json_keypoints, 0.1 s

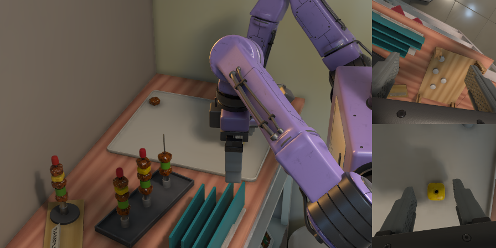R 346 -431 60, 5 -54 -84, -100 -8 0, 53. L 341 165 402, 0 0 -100, 0 100 0, 94. Base. Camera 313 1070 1089, 11 -82 -56, -99 -11 -3
{"right": {"points": [340.0, -365.4, 160.3, 381.9, -427.5, 59.7, 309.4, -433.6, 59.6]}, "left": {"points": [341.5, 165.0, 522.4, 341.4, 221.9, 402.4, 341.5, 107.9, 402.4]}, "base": [0.0, 0.0, 0.000]}

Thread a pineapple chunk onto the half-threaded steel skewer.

{"right": {"points": [339.5, -368.6, 151.1, 377.4, -430.9, 50.5, 313.0, -436.4, 50.5]}, "left": {"points": [341.8, 164.5, 522.3, 341.8, 221.5, 402.3, 341.9, 107.5, 402.3]}}
